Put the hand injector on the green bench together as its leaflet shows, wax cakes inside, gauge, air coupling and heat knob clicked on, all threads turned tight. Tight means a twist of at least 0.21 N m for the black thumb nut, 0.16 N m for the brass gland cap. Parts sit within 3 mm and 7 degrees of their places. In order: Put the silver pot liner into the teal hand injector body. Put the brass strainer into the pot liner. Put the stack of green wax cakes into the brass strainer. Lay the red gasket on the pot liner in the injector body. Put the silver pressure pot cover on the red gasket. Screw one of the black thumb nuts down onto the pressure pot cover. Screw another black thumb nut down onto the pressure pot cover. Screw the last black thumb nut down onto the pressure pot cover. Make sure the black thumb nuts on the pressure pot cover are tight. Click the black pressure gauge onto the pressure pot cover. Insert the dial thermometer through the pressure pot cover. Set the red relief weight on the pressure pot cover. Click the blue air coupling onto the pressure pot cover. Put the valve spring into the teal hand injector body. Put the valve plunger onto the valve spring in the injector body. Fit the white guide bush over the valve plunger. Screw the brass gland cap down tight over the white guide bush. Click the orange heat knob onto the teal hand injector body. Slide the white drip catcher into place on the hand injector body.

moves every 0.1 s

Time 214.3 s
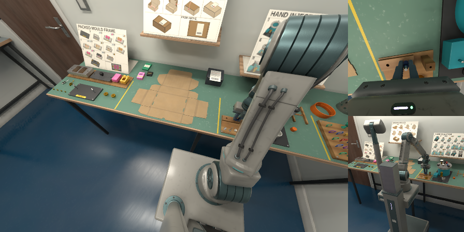C558 R596657340500600500594500467015e555530302

R500487500
R500472500
R500456500
R502447500
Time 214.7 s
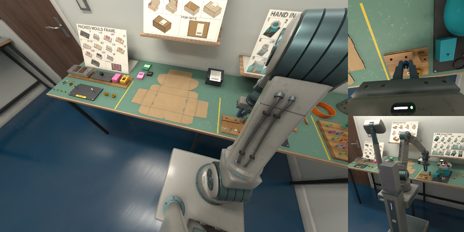C558 R596643341500600500594500467015e553526294

R507444501
R515448502
R531461505
R547475507
